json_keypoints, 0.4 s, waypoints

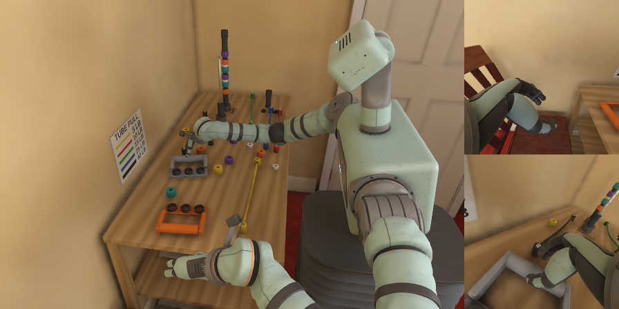R 670 -366 55, 41 11 -91, 24 -97 -1, 40, tips 12 13 104, 18 66 105, 3 66 105. L 464 288 202, 30 -60 -74, -90 -44 0, 42, tips 12 -12 104, 18 -66 105, 4 -67 105. Base. Camera 287 710 773, 15 -82 -55, -99 -17 -1
{"right": {"points": [621.7, -378.9, 164.3, 663.2, -337.0, 55.6, 677.7, -395.4, 55.3], "thumb": [12.4, 13.1, 104.4], "index": [17.7, 65.8, 105.3], "middle": [3.0, 65.9, 105.0]}, "left": {"points": [428.3, 360.8, 291.0, 436.7, 274.7, 202.2, 492.0, 302.0, 202.4], "thumb": [12.3, -12.3, 104.3], "index": [17.7, -66.4, 105.1], "middle": [3.5, -66.8, 105.3]}, "base": [0.0, 0.0, 0.000]}

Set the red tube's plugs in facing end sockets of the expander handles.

{"right": {"points": [622.0, -379.0, 173.0, 663.5, -337.3, 64.2, 677.9, -395.5, 63.9], "thumb": [12.3, 13.4, 104.3], "index": [17.7, 65.6, 105.3], "middle": [2.9, 65.9, 105.0]}, "left": {"points": [428.3, 360.9, 290.9, 436.7, 274.7, 202.2, 492.1, 302.1, 202.4], "index": [17.7, -66.2, 105.8], "middle": [3.5, -67.0, 105.3]}, "base": [0.1, 0.2, 0.000]}
